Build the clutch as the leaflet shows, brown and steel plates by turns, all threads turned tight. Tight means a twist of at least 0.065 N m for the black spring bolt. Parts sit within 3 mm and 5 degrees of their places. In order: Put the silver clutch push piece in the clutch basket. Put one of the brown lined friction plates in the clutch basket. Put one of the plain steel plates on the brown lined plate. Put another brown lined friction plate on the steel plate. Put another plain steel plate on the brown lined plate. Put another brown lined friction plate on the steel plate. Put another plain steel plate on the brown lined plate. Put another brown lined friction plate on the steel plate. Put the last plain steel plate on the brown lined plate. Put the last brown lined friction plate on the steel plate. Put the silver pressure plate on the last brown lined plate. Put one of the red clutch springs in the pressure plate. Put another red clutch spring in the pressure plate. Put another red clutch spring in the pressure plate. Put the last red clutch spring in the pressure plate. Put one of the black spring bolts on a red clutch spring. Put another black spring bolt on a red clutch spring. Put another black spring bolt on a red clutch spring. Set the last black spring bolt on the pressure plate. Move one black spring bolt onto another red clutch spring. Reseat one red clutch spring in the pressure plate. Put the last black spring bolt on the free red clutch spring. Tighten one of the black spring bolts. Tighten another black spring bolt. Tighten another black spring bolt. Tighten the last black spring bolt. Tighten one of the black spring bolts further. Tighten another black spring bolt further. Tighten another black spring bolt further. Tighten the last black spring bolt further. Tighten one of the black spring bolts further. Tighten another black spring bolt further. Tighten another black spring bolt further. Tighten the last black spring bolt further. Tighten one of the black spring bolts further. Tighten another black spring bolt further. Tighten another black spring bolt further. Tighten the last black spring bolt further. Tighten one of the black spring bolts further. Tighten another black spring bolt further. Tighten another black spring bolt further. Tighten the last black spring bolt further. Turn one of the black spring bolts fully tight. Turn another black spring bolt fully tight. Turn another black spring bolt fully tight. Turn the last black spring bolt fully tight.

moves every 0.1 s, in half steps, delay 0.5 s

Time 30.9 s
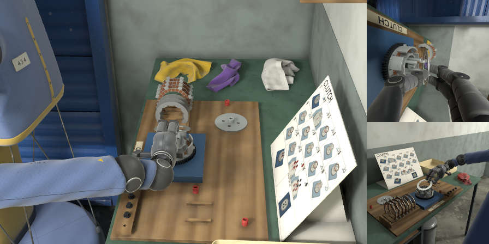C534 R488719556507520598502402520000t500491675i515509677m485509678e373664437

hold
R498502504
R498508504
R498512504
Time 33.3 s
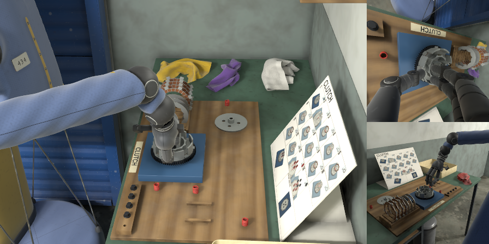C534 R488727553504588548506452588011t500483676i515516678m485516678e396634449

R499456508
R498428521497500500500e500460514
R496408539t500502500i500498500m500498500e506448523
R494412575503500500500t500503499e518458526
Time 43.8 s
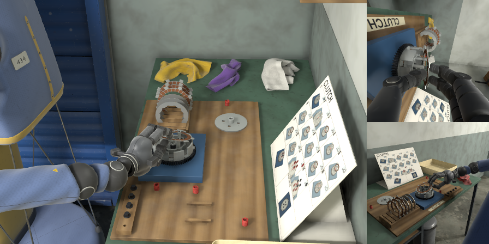C534 R483723557544522587510403520005t500486676i515513678m485513678e350668434

R498504501458498520500
R500502503462500519500
R501494504464500518500
R500486507465500517500
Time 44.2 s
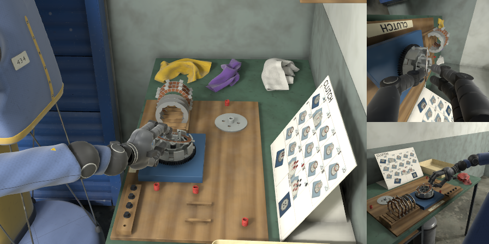C534 R482723555540545580520411540011t500482676i515516678m485516678e352661434

R502472510472500512500
R504460517476498512500t500502500i500498500m500498500
R506450544478488510500t500504499i500497499m500496499e587428537
R511446578477476509500t500502500i500498500m500498500e615416554
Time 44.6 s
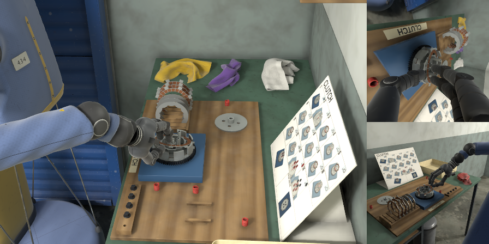C534 R482724554531572562532430564012t500482676i515516678m485516678e365651436

R514452607480466507500t500504499i500496499m500496499e630418568
R513464623485460506500t500499500i500501500m500501500e635442574
R510476622486464505500t500499501i500500501m500501500e635484574
R508482619485472503500i500501501e632496581
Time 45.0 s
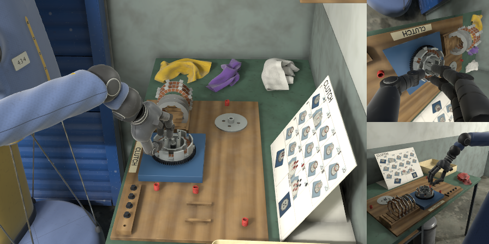C534 R482718557524582552534443574009t500484676i515515678m485515678e380639441

R507490615482480503500e623478592
R506494613480488502500e612454605
R504506597481494501500e591460595
R503514574486498500500e566476574
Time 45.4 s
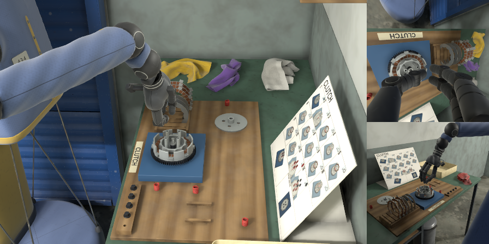C534 R485710580509589545516454587006t500485676i515514678m485514678e408626457

R500520539
R500520517
R499516506
hold
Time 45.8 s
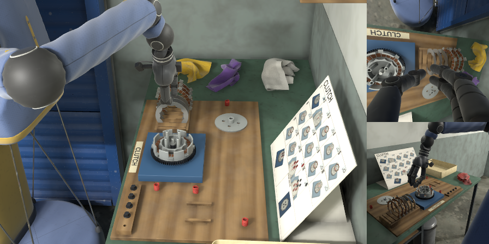C534 R487710602503594534507466594008t500484677i515514678m485514678e432619478

R498500504
hold
hold
hold
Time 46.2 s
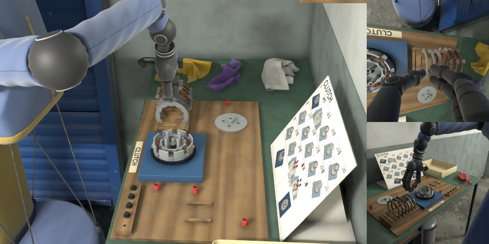C534 R487715607502595531507469595008t500484677i515514678m485514678e438619483

hold
R499510506
R500524510500498500500
R499530508
R498528504
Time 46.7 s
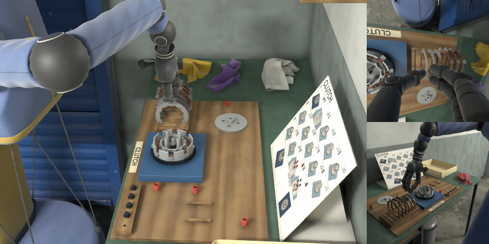C534 R487715607503595531507469595008t500484677i515514678m485514678e438619483

R497522502
R498518504t500505500i500495500m500496500
Ri500494500
R499502506t500505500i500494500m500495500
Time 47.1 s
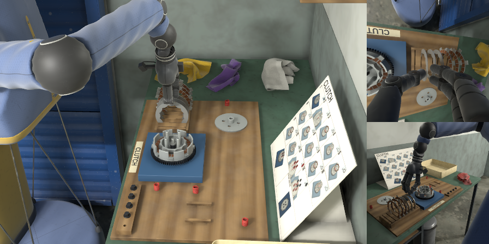C534 R487719608502595531506469595008t500484677i515514678m485514678e440622484

Rt500505500i500495499m500495500
R500496503497500500500t500502499i500498499m500499500
R500486503488500501500t500508496i500493497m500495498e512466531
R497472507480500502500t500515492i500487494m500490495
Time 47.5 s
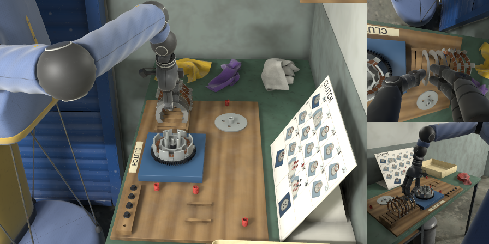C534 R487723608502595531506469595002t500487677i515511679m485512678e441625484

R497454509474500501500t500519490i500483492m500486493
R498444504478500500500
R500432483497500500500
R500430458516500499500e437492427
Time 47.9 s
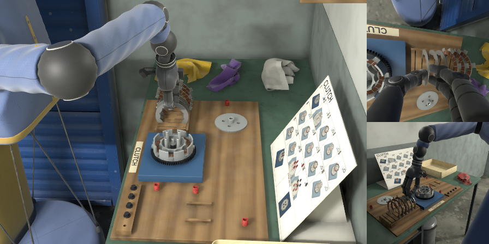C534 R487722608502596528507472596000t500489677i515510679m485510678e442622486

R498444438529500499500e411514389
R499462435535500498500e403542378
R501476436538500498500e401570376
R501484436539500500500e399582383
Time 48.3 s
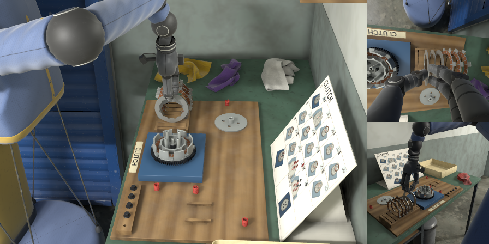C534 R487712608502599517507483598000t500490676i515508678m485509677e443610494

R501494436542500497500
R500506434545500498500
R500512430547500497500
R502520426551500496500
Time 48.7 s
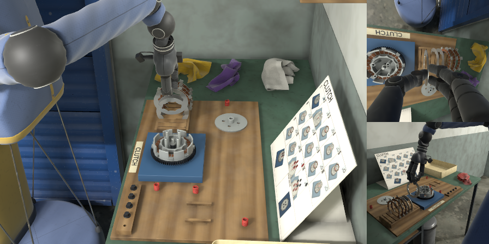C534 R487703595503592539506461592000t500490676i515508678m485509677e424616471

R502528423557500497500e379618428
R502536418559500498500e385594446
R501540424558500496500e401578459
R502544433553500495500e427576475
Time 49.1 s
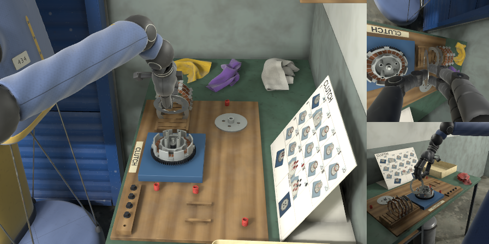C534 R487703582504576565505435576000t500490676i515508678m485509677e402636451

R501544448544500496500e453572484
R499544464535500498500e471560493
R499538481523500498500e484552499
R497532492512500499500e493540500
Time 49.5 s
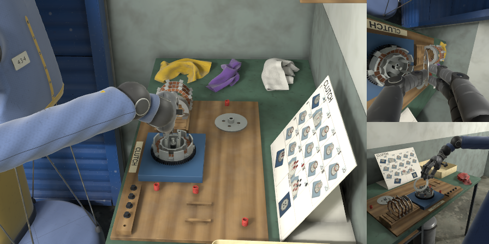C534 R488709566506545589503411545000t500490676i515508678m485509677e379656439

R499526498
R498518501
R500510503
R500504503
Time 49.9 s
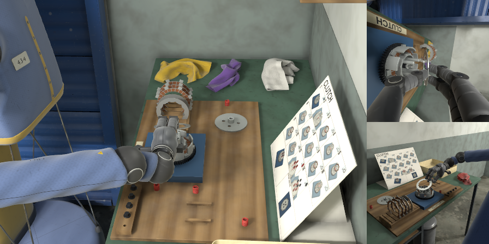C534 R488717557506521598501402521000t500490676i515508678m485509677e373667437

hold
hold
R498502504
R500508503
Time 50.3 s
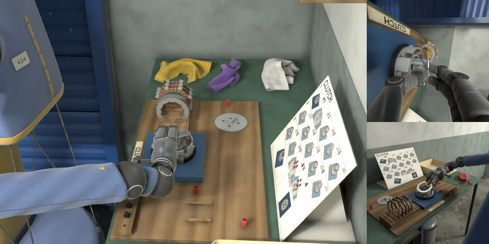C534 R488722556507520598501402519000t500490676i515508678m485509677e373671437

R500510503
R500508503t500513494i500488495m500490495
R500500503t500504498i500496498m500496498
R501494502t500499500i500501500m500501500
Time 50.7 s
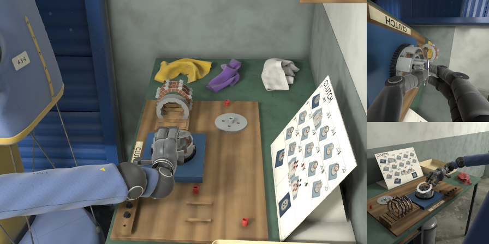C534 R488723556507520598501402520000t500490676i515508678m485509677e373671437

R500488500t500498500i500502500m500502500
R498488501496500501500t500497500i500503500m500503500
R497490500490500500500t500496500i500504500m500504500
R498492497483500500500t500494500i500506500m500505500
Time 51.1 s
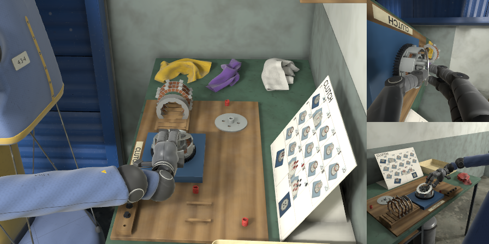C534 R488725557507520598501402520000t500490676i515508678m485510677e373672438

R499492488472500502500
R499490484461500503500
R498488487449500504500
R498486494439500504500
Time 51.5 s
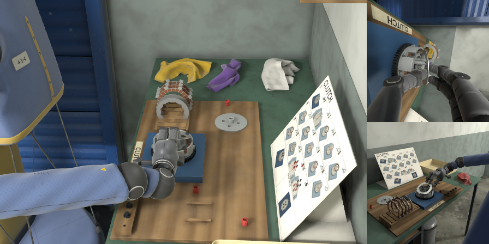C534 R488723556507523597501403522003t500486676i515512678m485513678e373670438

R498494501432500504500t500501500
R499506508426498505500
R499518513429498506500
R501526512436500506500e601412557
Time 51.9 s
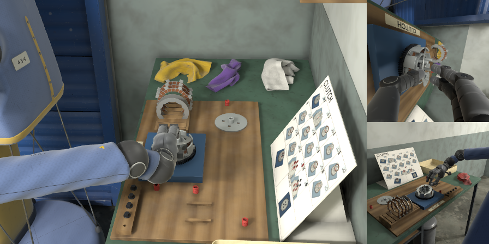C534 R488723553507546589503411546012t500481676i515517678m485516678e375659438

R500526510451500503500
R499520508465500502500
R496512505478500500500
R498504504488500501500
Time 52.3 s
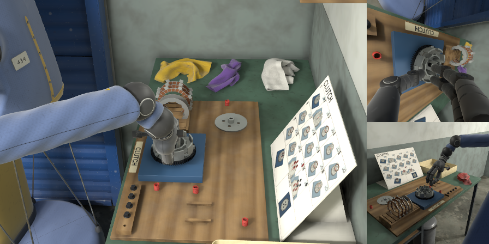C534 R488725553504581558506442581012t500482676i515517678m485516678e391641445

R498486504493500500500
R500464507
R499436516496498501500
R498412528496500501500i500498500e507450520
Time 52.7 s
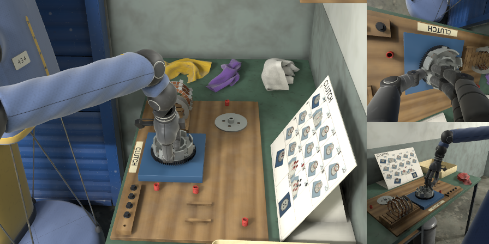C534 R488730553503594535507465593012t500482676i515517678m485516678e403631453

R495408559500500500500t500502499i500498499m500499500e514452524
R490428595507500500500t500508497i500493497m500495498e524472524
R489454617508500501500t500502499i500497499m500499500e545486532
R491466623t500507497i500494498m500495498e558482545
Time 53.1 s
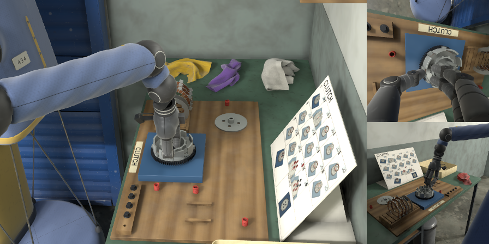C534 R488724554502595532506468595012t500482676i515517678m485516678e405627455

R494472628496500501500t500511496i500491497m500491497e577472565
R498480626488500501500t500498501i500501500m500500501e594474586
R499486618481500501500t500494503i500505502
R501492607478500500500t500492504
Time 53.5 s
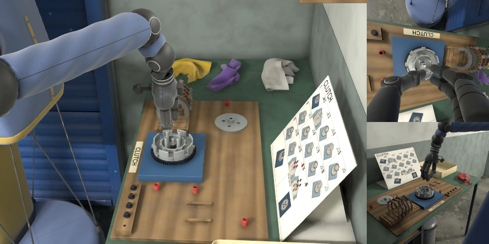C534 R487709570503594534507466594003t500487674i515512676m485514677e411618461

R502496601477500502500i500504502
R502498594474502501500e575448633
R502500591474500501500e569446647
R504500590472500502500
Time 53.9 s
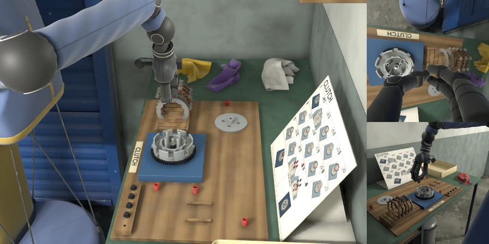C534 R487705595502596527507473596000t500488674i515510676m485511677e430611479

R505502587472500502500
R505504587473500499500
R503504588473500499500e535468666
R503508578476500500500e513456659
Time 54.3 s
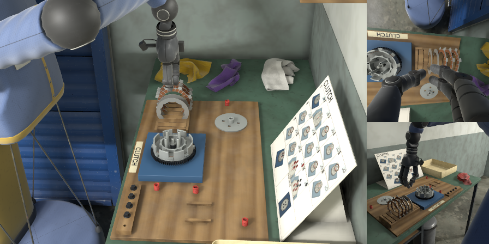C534 R488705614501600509508491599006t500485676i515514678m485513678e447600508

R501516565480500502500e494446648
R501520543488500501500e487456604
R500522522e492478555
R501516504e494488519
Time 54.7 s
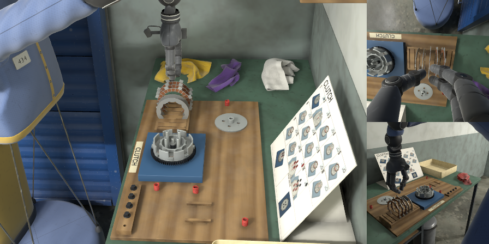C534 R489706631499599489508511599006t500485676i515514678m485513678e457592541

R499508498502500499500e491488509
hold
hold
hold
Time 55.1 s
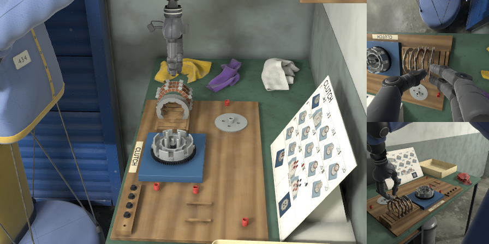C534 R490710641498598479508521597006t500485676i515514678m485513678e455583564

hold
hold
hold
R497512502
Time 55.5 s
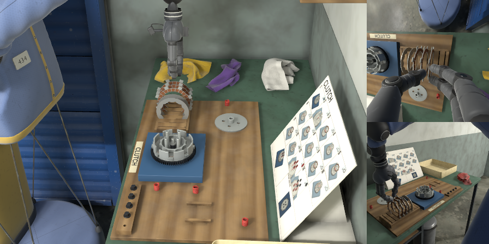C534 R490712641498598479508521598006t500485676i515514678m485513678e454581565

R496524501
R497530502
R499528506
R499524506
R498518501t500504500i500496500m500497500
R497510500t500505500i500495500m500496500
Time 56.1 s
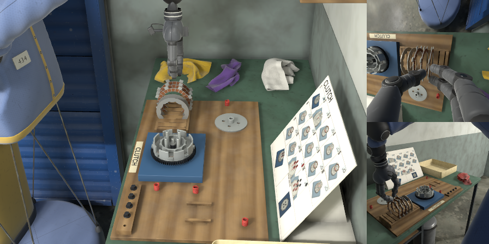C534 R490713641498598480508520598006t500485676i515514678m485513678e455583565

R497502500i500495500
R497498500t500499500i500499500m500499500
R497496500t500507497i500495498m500496498
R499486498512500499500t500514493i500490495m500490496e495498462
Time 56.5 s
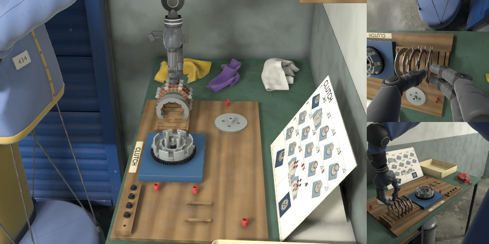C534 R490719641498598480508521598006t500485676i515514678m485513678e457586566

R499474498522500497500t500520490i500486493m500487494
R499462491528500498500t500518491m500487494
R497452492526500499500i500486494m500487494
R499434496519500499500
